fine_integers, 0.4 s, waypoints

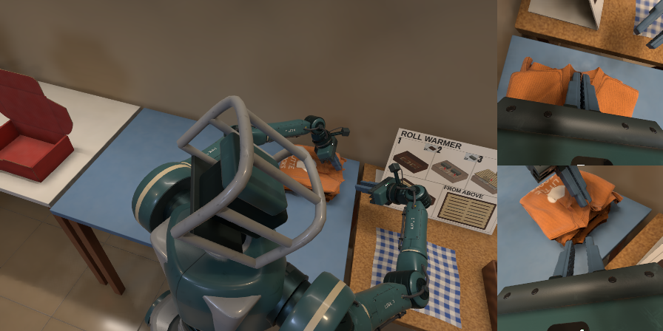R 636 -73 933, 17 81 -56, 98 -20 0, 20. L 680 44 913, 24 -55 -80, -92 -39 0, 3. Base. Camera -206 -237 1808, 53 43 -73, 66 -75 4
63553,-7295,93291,-18179,-14799,-9718,1953,68043,4397,91272,22457,-14880,7457,307,0,0,0

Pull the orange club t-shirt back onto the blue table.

63557,-7301,93285,-18178,-14798,-9718,1953,68344,3963,88670,22805,-15086,6831,231,0,-5,0
